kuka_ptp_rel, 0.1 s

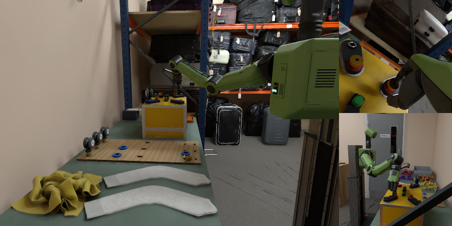R joints 54 56 59 -102 51, 454 -701 236, -3 0 -100, -10 -100 0, 19, tips 16 26 124, 15 75 126, 7 44 74, -10 40 66. Torso joints 674. Base. Camera 491 698 391, 1 -98 -20, -100 0 0

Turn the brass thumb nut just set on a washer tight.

PTP_REL {A1 0.45, A2 0.40, A3 -1.28, A4 1.15, A5 -0.45}
GRIP(15.4)
SET_index({index_x 0.3, index_y -1.9, index_z -1.4})
